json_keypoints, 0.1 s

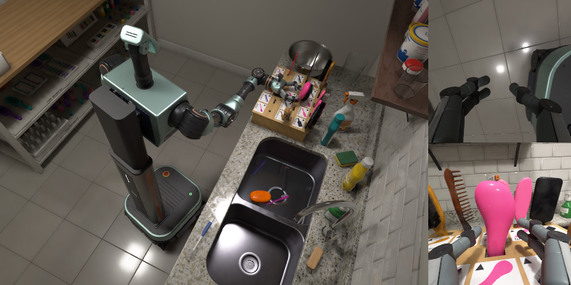R 672 -417 1052, 16 -99 0, -99 -16 -2, 60, tips 0 -40 145, 12 38 146, -12 38 146. L 132 352 385, 7 13 -99, -2 -99 -13, 32, tips 0 25 145, 12 -24 147, -12 -23 146. Base. Camera -447 -728 2193, 44 33 -84, 64 -77 4
{"right": {"points": [653.0, -298.6, 1051.1, 711.5, -410.8, 1052.3, 632.2, -423.5, 1050.7], "thumb": [0.0, -39.5, 145.1], "index": [11.5, 38.0, 146.1], "middle": [-11.5, 37.9, 146.5]}, "left": {"points": [122.6, 336.5, 504.1, 130.9, 326.5, 382.0, 132.2, 378.2, 389.0], "thumb": [0.0, 25.4, 145.3], "index": [11.5, -24.4, 146.7], "middle": [-11.5, -23.3, 146.4]}, "base": [0.0, 0.0, 0.000]}

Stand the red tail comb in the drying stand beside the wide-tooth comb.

{"right": {"points": [650.5, -279.8, 1052.0, 709.1, -391.9, 1053.2, 629.7, -404.6, 1051.7], "thumb": [0.0, -39.3, 145.1], "middle": [-11.5, 38.2, 146.5]}, "left": {"points": [122.5, 336.6, 504.1, 130.9, 326.4, 382.0, 132.2, 378.3, 389.0], "thumb": [0.0, 25.5, 145.3], "index": [11.5, -23.9, 146.7], "middle": [-11.5, -24.0, 146.1]}, "base": [0.0, -0.1, 0.000]}
